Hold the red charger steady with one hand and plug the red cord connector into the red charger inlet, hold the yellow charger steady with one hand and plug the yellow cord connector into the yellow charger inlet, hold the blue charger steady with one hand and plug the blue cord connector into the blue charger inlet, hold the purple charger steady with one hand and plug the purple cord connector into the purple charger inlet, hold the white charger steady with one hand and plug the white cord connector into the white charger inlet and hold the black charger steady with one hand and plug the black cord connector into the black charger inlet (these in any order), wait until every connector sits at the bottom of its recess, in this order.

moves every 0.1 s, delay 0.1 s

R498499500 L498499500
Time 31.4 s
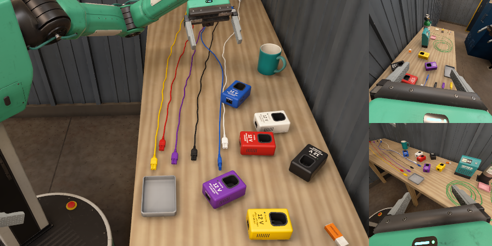C543 R439636326574546549562479425110e326669295 L521621453517545412402502482110e451650545

L499499500
L501499500500499498500
L504500499501499496500
L507502498502498493500
L510502498502497490500
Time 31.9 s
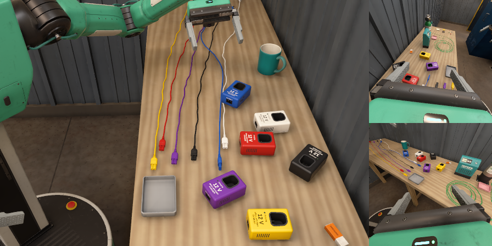C543 R439636326574546549562479425110e326669295 L523622452520545413402507481110e451650545

L513503498503496488500
L517503498504496485500e500496502
L519502498506496481500e500495503
L521502499507495479500e500497502
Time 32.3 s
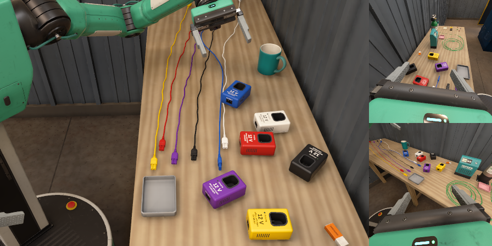C543 R439636326574546549562479425110e326669295 L530624452534544417407527477110e451650546

L522500499508495476500e500498501
L522498498509496473500e500498501
L520495498511497470500e500498501
L518492497512497468500e500497501
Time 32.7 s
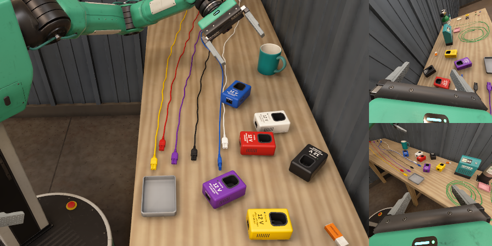C543 R439636326574546549562479425110e326669295 L541624451555538425426563477110e450649546

L516488496514498465500e500497502
L512485494516499462500e500497502
L507481492518500460500e501497501
L501478489519501458500e501497501
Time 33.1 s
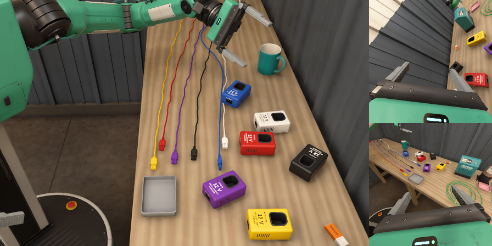C543 R439636326574546549562479425110e326669295 L548619449572518433472596496110e450648547

L496476486521502455500e501496502
L491474484523503453500e503495501
L485473482525503451500e504495500
L481475480526502449500e506494500
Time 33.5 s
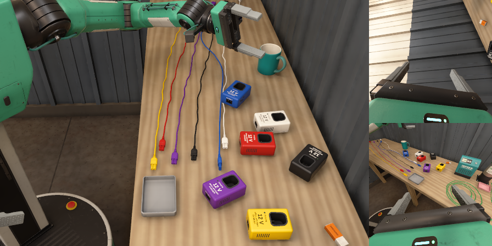C543 R439636326574546549562479425110e326669295 L546609442572490431539587528110e451645547

L477478477527502446500
L474483476529503444500
R499499500 L471489475530503443500
L469500475530503443500
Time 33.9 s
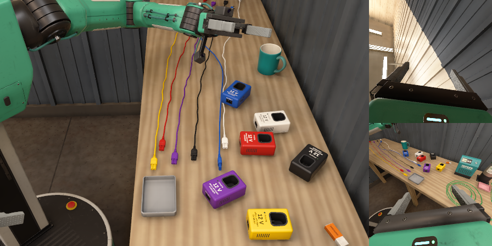C543 R439636326574546549562479425110e326669295 L537600432550470419586512549110e455641547

L469510476529505443500
L470521477529507443500e512491496
L473530480529508445500e512493495
L475539485529510446500e511489497
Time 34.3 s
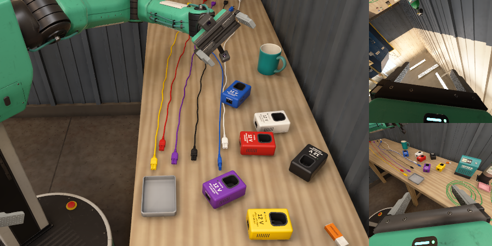C543 R439636326574546549562479425110e326669295 L524607421519480404560425527110e459637546

L479546492528513449500e511486498
L484550498528515452500e511487497
L491552504527516456500e511489496
L496553511527518459500e511488496
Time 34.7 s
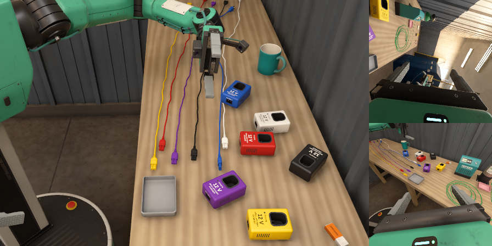C543 R439636326574546549562479425110e326669295 L516628418497518402489402482110e463632545

L501551517527518463500e510487497
L504547522526519466500e509488497
L508543526525519470500e509490496
L511538530525518474500
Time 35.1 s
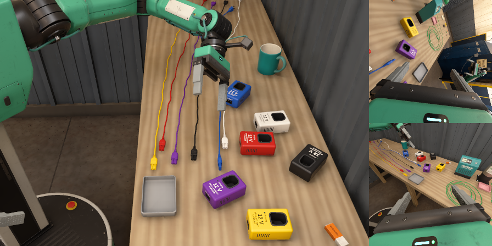C543 R439636326574546549562479425110e326669295 L518650427492558419433436461110e466628544

L512531530523517478500
L512526530522516482500
L512521529520514485500e507491497
L512515527518512487500e506494497
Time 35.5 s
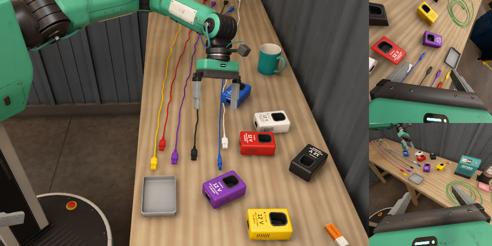C543 R439636326574546549562479425110e326669295 L524664440497584446409475466110e469625543

L511511525516511489500e506495496
L509508521513509492500
L507506517511507494500
L504504513509505496500
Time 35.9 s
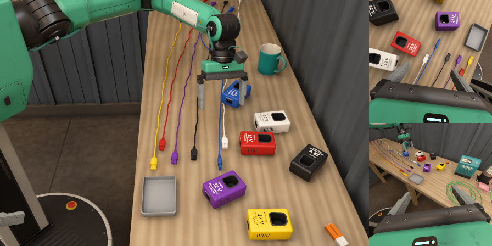C543 R439636326574546549562479425110e326669295 L529670450503594465403495478110e470623543

L503501509506503497500
hold
L499499501
L498499500500501500500
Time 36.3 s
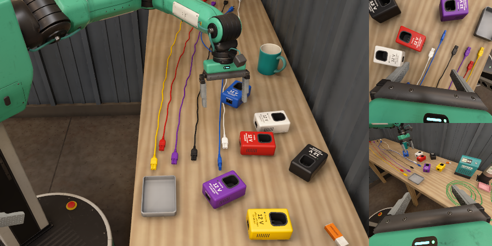C543 R439636326574546549562479425110e326669295 L530671453505596472402500482110e470622542

hold
hold
R499499500
R503499503501500500500
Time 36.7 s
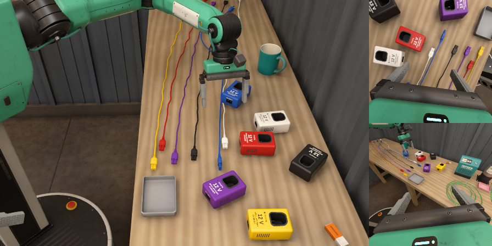C543 R439636326574546549562479425110e326669295 L530671453505596472402500482110e471622542

R512499508503501500500e511498499
R522499515504502501500e519495497
R530499522506502502500e527492496
R537499529507502502500e533489496
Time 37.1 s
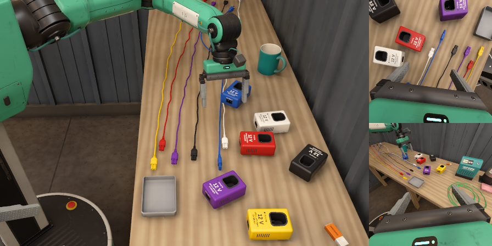C543 R449636332574544550561485422110e334667294 L530671453505596472402500482110e471623542

R542499536507502503500e539485496
R544501542506502503500e542481497
R544503546506503503500e543477498
R541506549505502503500e544473499
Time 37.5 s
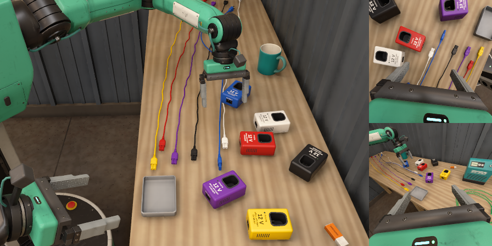C543 R469637350574543552559496419110e352659293 L530671453505596472402500482110e471622542

R537509550503502503500e543471501
R533511548501502503500e541469502
R527513543500501502500e537469504
R521515537500500502500e531471504
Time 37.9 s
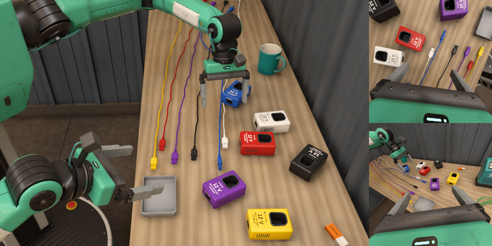C543 R484642371573545551557500418110e370646294 L530671453505596472402500482110e470622542

R516514530499500502500e527474505
R512513523e522477505
R507509516499501500500e515484504
R503505509e510489503
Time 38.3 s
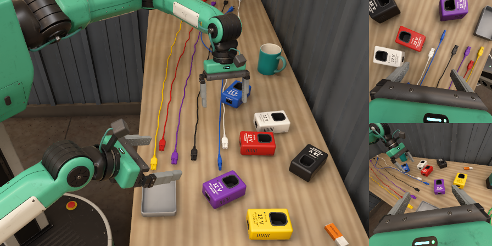C543 R491648382572547550557500418110e379636296 L530671453505596472402500482110e470622542

R500501504e505496502
hold
hold
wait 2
R498499500
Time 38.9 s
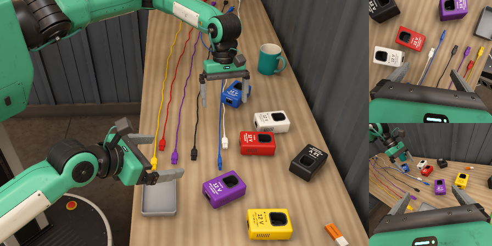C543 R491648383573547550557500418110e380635296 L530671453505596472402500482110e470623542

R497498499
hold
hold
R498499501
hold
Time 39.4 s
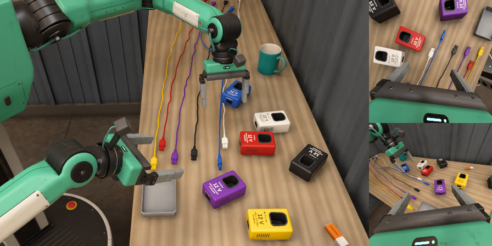C543 R491648382573547550557500418110e380635296 L530671453505596472402500482110e470623542

R499501501500500500460 L499500498501500500460
R500506503500501500460 L498503491502501500460
R502511505500502499460 L497507480504503500460
R502513506500503499466 L495512467507505501460
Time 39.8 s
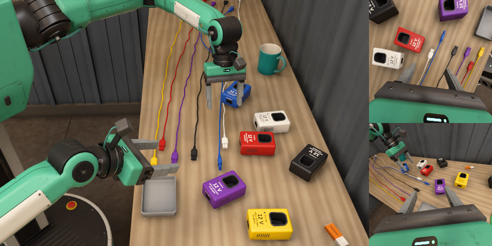C543 R491651384574547549556500417055e380638297 L530673449504597475401500484070e475616540

R501510505501503499500 L495517459509506501460
R500505502 L495519454510507500477
L494519453510507500500
L493519454510507500500e535455419
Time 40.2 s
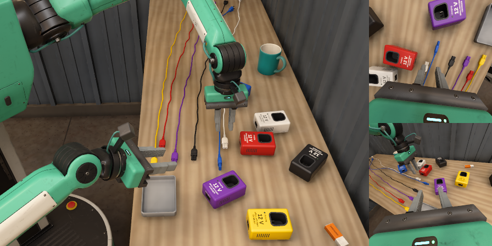C543 R492654385575546548553500415039e380642299 L528681430501599490400500494026e494588514

R498498501 L494516460508506500500e525464422
R498498501 L496511471506505500500e515477440
L497506482503503500500e508490464
L497502493501501500500
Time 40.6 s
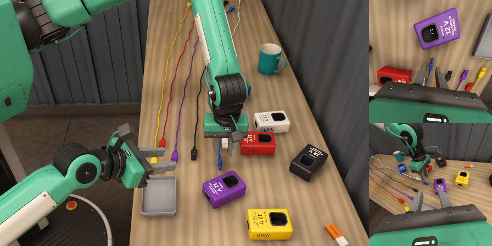C543 R492654385575546547553500415039e381642299 L527687416500600500400500502026e502578489

hold
hold
hold
L499499499
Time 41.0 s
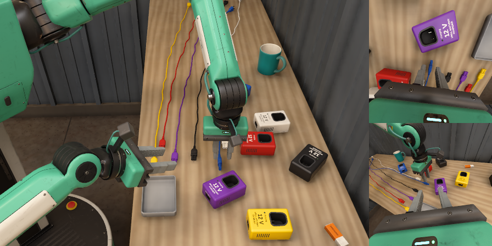C543 R492654385575546547553500415039e380642299 L527687416500600500400500502026e502577488

hold
L499503500
L498508500
L497515500e504504487
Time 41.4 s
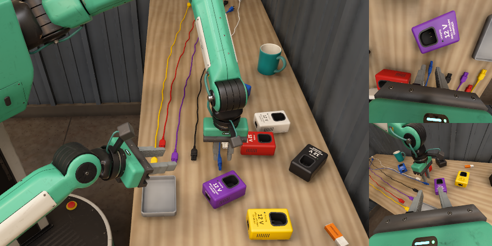C543 R492654385575546547553500415039e381642299 L527689416500600500400500502026e502578487

L497520500500501500500e504501481
L497521500e504502483
L498517500
L498512500
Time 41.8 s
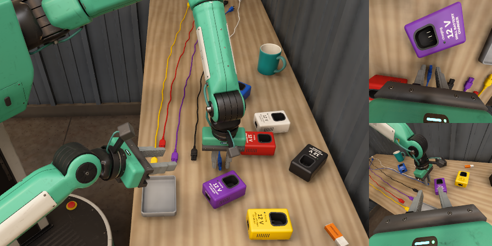C543 R492654385575546547553500415039e381642299 L526698416500600500400500503026e504579481

L498507500
L498503500
hold
hold
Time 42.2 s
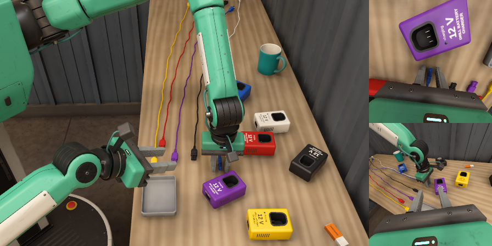C543 R492654385575546547553500415039e381642299 L526701416500600500400500503026e504580479

L499498501500500500474
hold
L499499500
hold
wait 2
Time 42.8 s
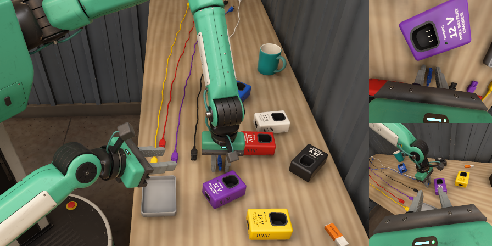C543 R492654385575546547553500415039e381642299 L526701416500600500400500503015e504580480

hold
hold
hold
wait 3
L498497500
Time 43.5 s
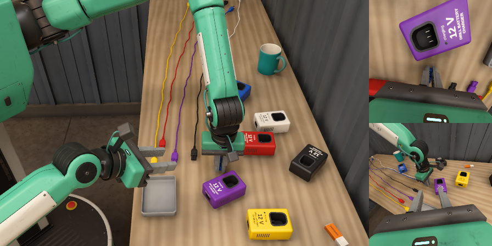C543 R492654385575546547553500415039e381642299 L526701416500600500400500503007e504580480

hold
L498498500
hold
hold
L498493500
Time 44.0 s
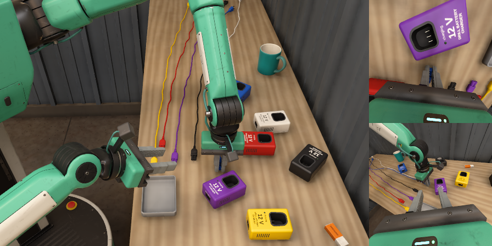C543 R492654385575546547553500415039e381642299 L526700416500600500400500503007e504580480

R499499501 L498487500
R502500503 L498479501500499500500
R506502506 L498474501500498501500
R512504511 L497477500501495504500
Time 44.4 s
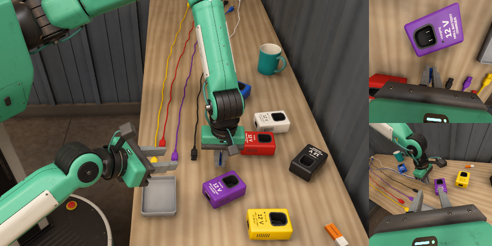C543 R494655386575546548553500415039e382642300 L525692416499600500400499501007e502576484

R518506515 L495484499501491507500
R522508517e521501519 L495491498501488509500
R522508518e521500520 L494494498500486510500
R521507517e519501521 L494495498500485511500
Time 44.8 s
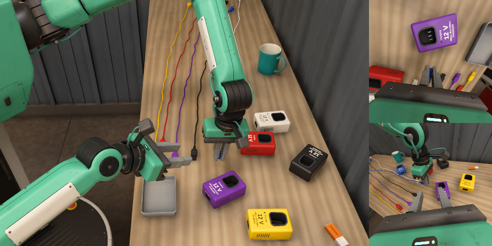C543 R503658394575546548553500416039e391643308 L524688415487599499402487484007e502577485

R519507516e517502520 L493495498499485511500
R513505512e513501516 L493496497498485511500e501504498
R508502508e508501510 L493496497498485510500e501501498
R503499504e505500506 L493494496498485510500e501505503
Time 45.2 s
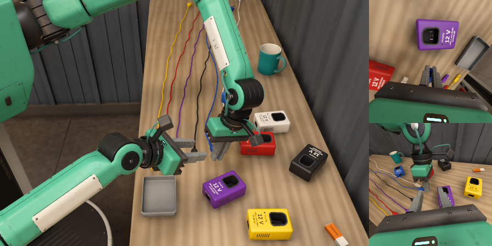C543 R510661399575546548554500416039e396644315 L521687414471595492412470463007e503578486

Re502500502 L494495497497485510500e501510508
L495495497496485510500e501509507
L495494496495485510500e500503504
L495494495494484510500e499504508
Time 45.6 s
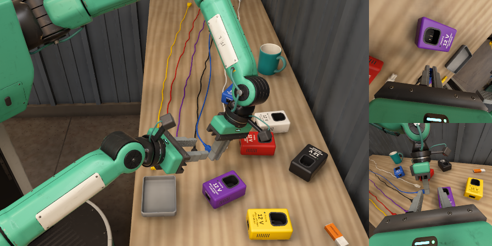C543 R511661400575546547553500415039e396644315 L520685413460589479428455446007e502581489

L495494495494484509500
L495495496494485509500
L495495496493485509500e498508513
L496494496493484508500e497504512
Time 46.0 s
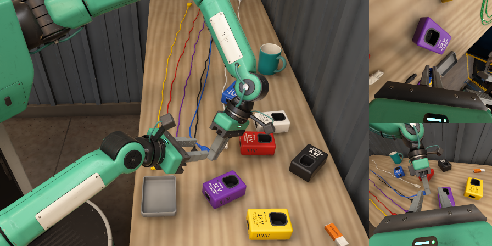C543 R511661400575546547553500415039e396644315 L518683411455580461450441437007e501584496

L497493495493484507500
L496494495492484507500
L496494495491484507500
L498494496491484506500e495509516
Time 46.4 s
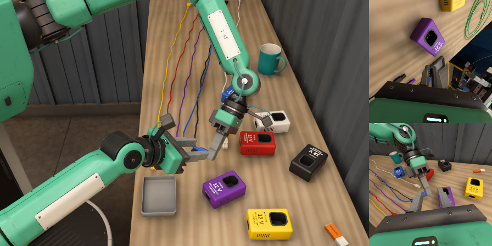C543 R511661399575546548553500415039e396644315 L517681408459570441473429435007e499588505

L498494495491484506500
L498493495491484505500
L498493496490485505500e492515520
L499494497492488503500e494508513
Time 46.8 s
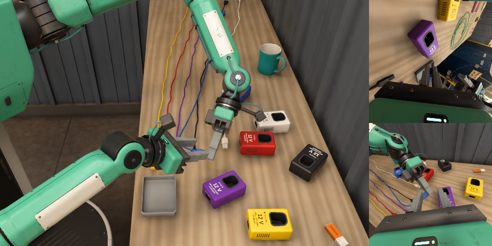C543 R511661400575546548553500415039e396644315 L517679406470557424494419442007e495593514

L499496498494490502500e495509511
L498496498495492502500e495510511
L499496498495492502500e496507508
L499495498494492501500e497506506
